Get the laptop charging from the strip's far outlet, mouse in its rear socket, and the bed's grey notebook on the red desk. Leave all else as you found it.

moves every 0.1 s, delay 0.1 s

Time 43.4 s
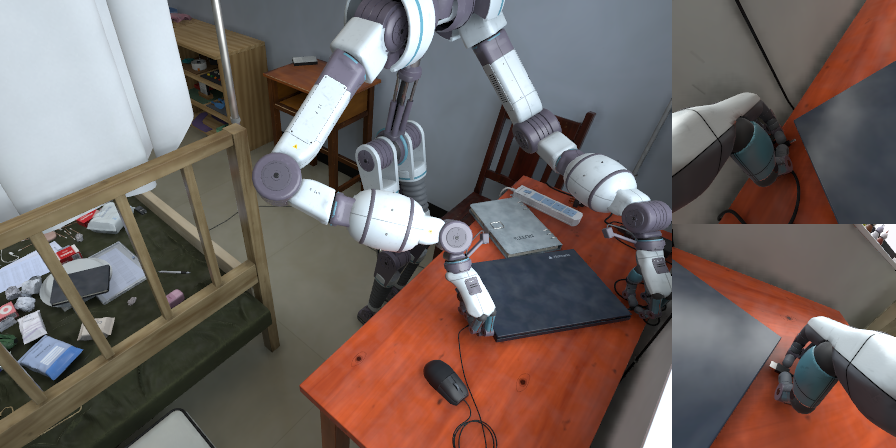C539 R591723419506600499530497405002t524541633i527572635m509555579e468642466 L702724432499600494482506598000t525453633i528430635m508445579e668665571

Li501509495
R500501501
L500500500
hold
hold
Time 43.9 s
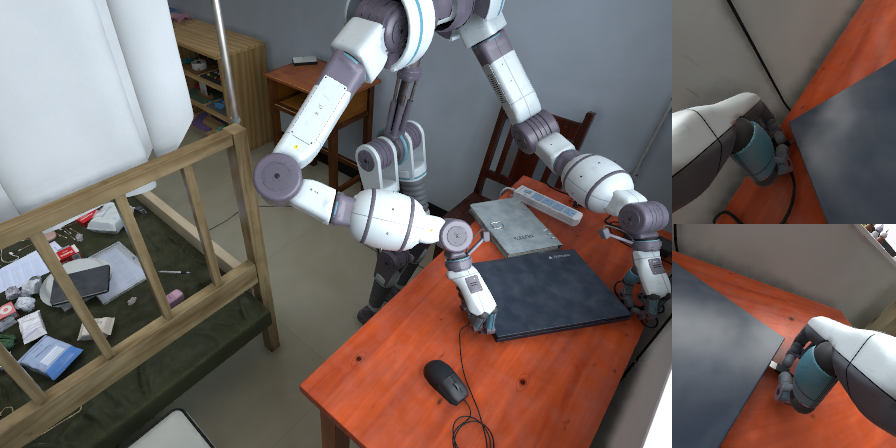C539 R592723420507600499530497405002t524541633i527572635m509555579e468642466 L701724432499600494482506598000t525453633i528430635m508445579e668666571

L499500500
L497500500
L496500499
L496500499
L496499499
L496500499
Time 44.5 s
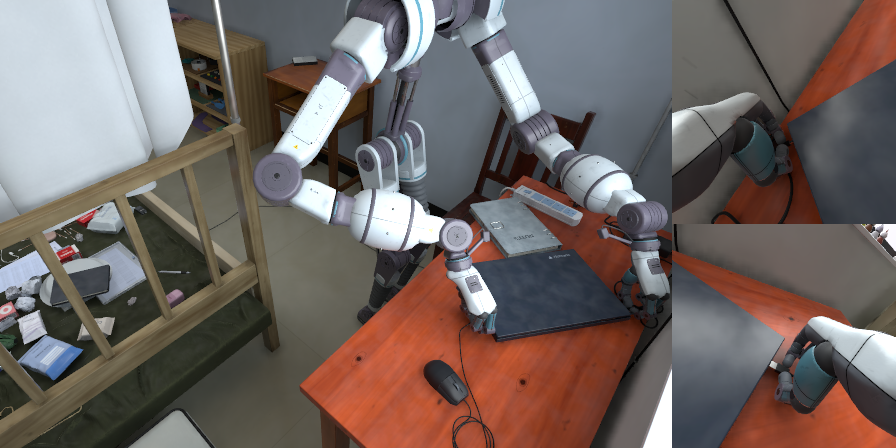C539 R592723420507600499530497405002t524541633i527572635m509555579e468642466 L700724432499600494482506598000t525453633i528430635m508445579e667666571

hold
L497500499500501500500
hold
L498500499
hold
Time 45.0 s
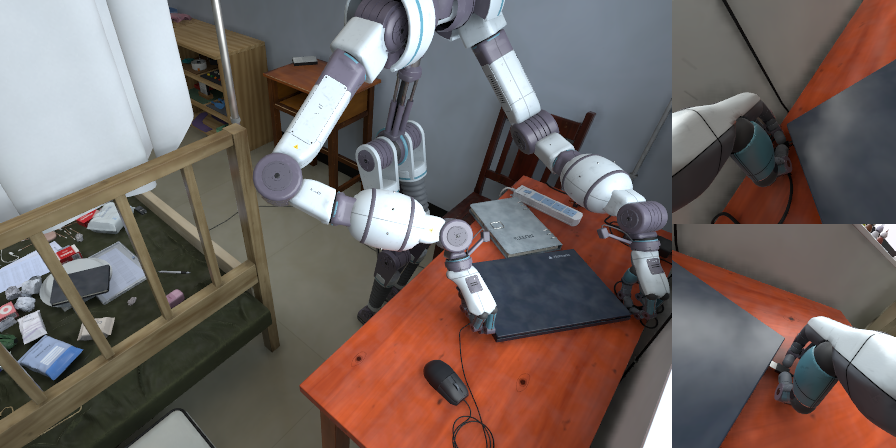C539 R592723420507600499530497405002t524541633i527572635m509555579e468642466 L700724432499600494483506598000t524453633i528430635m508445579e668666571

hold
hold
L498500500
L498499500
L499499500
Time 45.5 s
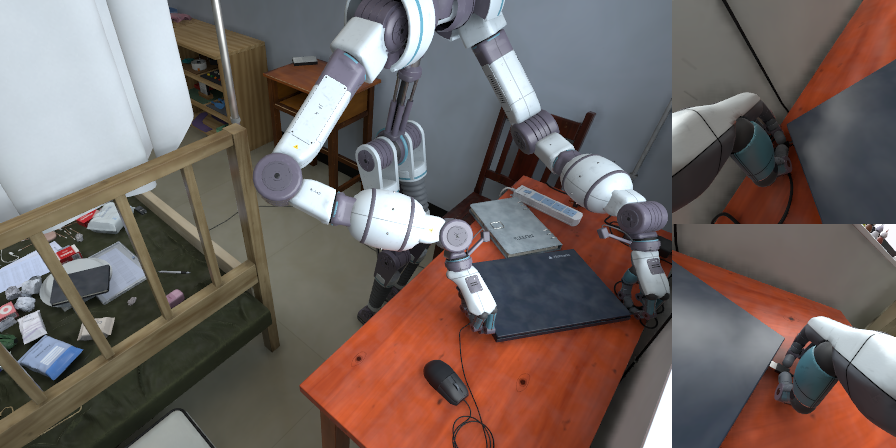C539 R592723420507600499530497405002t524541633i527572635m509555579e468642466 L700724432499600494483506598000t524453633i528430635m508445579e668666571

L499499499
L499500498
L499501498
L499502499
L499502500
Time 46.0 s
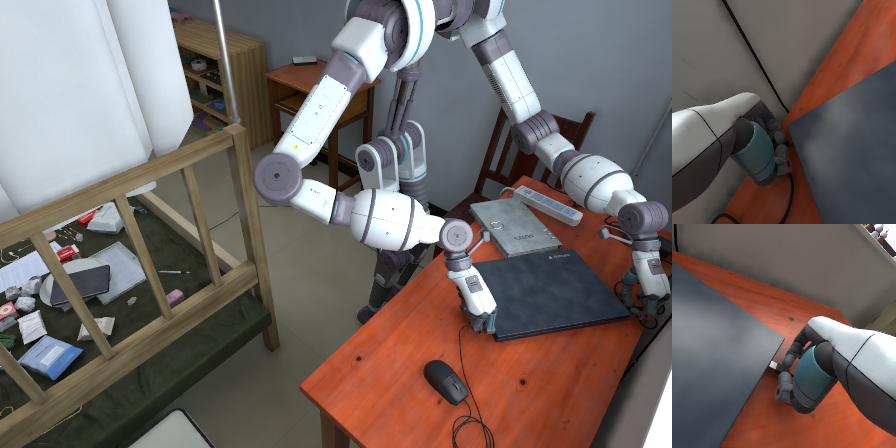C539 R592723420507600499530497405002t524541633i527572635m509555579e468642466 L700724432499600494483506598000t524453633i528430635m508445579e668666570

L498502501
L498501503
L498500503
L498498502
L499497500
